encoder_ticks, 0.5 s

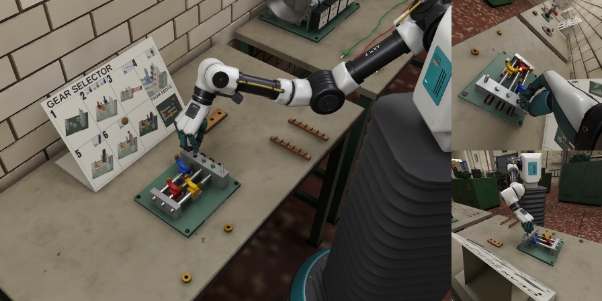R joints 40 3 69 28 -83 -43, 613 -175 966, -1 0 -100, 70 71 -1, 3, tips 14 36 124, 24 52 126, 6 56 125, -10 41 61, -22 40 55. Torso joints 458. Base. Camera 650 798 1954, -9 -69 -72, -99 12 1
2506,2077,2831,2366,1106,1555,3,14,36,124,24,52,126,6,56,125,-10,41,61,-22,40,55,458,0,0,2048

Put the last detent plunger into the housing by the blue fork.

2504,2075,2794,2368,1135,1541,0,16,42,123,24,53,125,6,54,124,-10,41,61,-21,40,55,458,0,0,2048
